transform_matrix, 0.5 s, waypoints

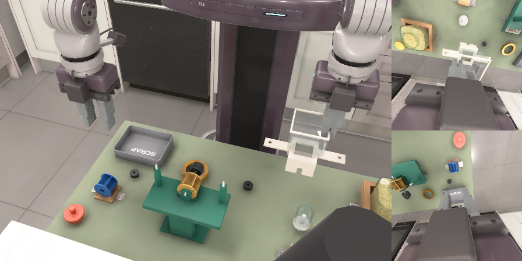R 466 -201 181, 0 0 -100, -1 -100 0, 32. L 377 217 199, 0 0 -100, 0 -100 0, 1. Base. Camera 902 146 647, -69 -24 -69, -32 95 -1
right matrix: 1.000 -0.007 -0.005 0.466 -0.007 -1.000 0.004 -0.201 -0.005 -0.004 -1.000 0.181; gripper: 0.032
left matrix: 1.000 -0.004 -0.002 0.377 -0.004 -1.000 -0.001 0.217 -0.002 0.001 -1.000 0.199; gripper: 0.001
base: 0.000 0.000 0.000

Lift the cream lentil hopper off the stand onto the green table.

right matrix: 1.000 0.009 -0.010 0.466 0.009 -1.000 0.004 -0.201 -0.010 -0.004 -1.000 0.181
left matrix: 1.000 0.011 -0.002 0.374 0.011 -1.000 0.004 0.221 -0.002 -0.004 -1.000 0.112; gripper: 0.000
